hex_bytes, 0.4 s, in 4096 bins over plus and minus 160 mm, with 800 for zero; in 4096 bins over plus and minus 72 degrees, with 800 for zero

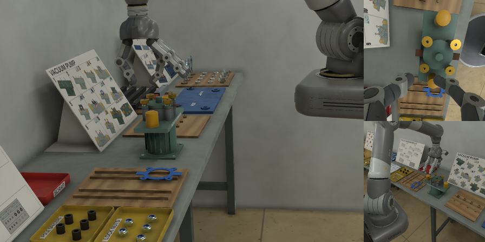R -130 299 1542, 0 100 0, 99 0 -15, 35, tips 0 -31 175, 30 124 157, 0 27 178, -30 124 157. Base. Camera 541, -2 27 96, 100 6 0

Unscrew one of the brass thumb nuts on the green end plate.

7ED80A984800800800C32800800800800800800800800800800800800800800800
